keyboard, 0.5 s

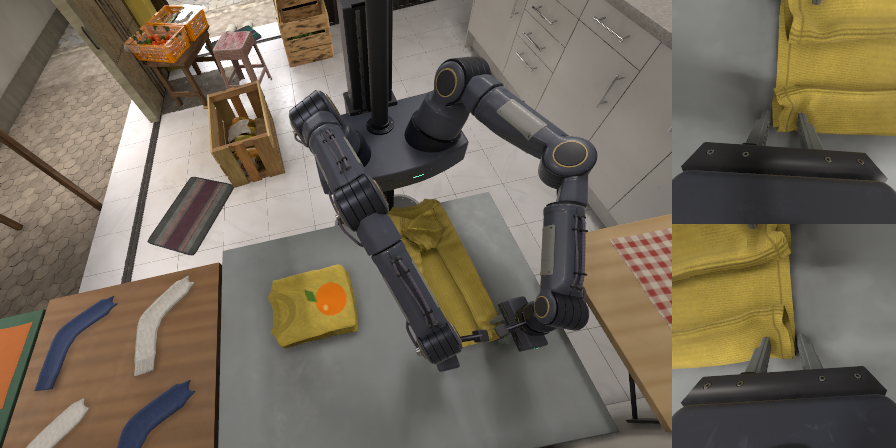R 151 895 154, 18 97 13, 21 9 -97, 38. L 301 895 186, -22 97 4, -21 -9 97, 38. Base. Camera 911, -12 85 52, 99 14 0

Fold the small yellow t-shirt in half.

R> a1 w5 x21 L> a1 r1 w5 x20
